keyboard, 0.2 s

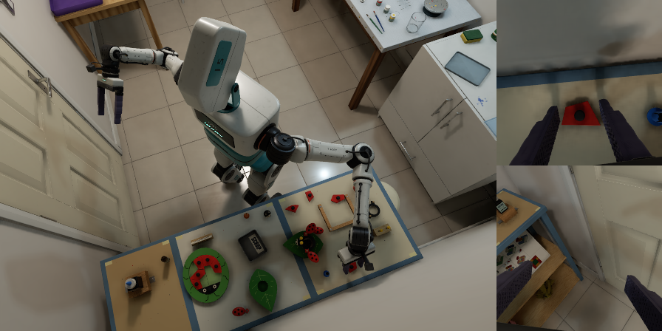R -623 1105 688, -20 65 -73, -76 36 54, 128. L 383 1310 93, 13 94 -32, -92 0 -39, 56. Base. Camera 1339, -3 92 38, 100 3 0

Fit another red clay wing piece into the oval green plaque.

L> x40
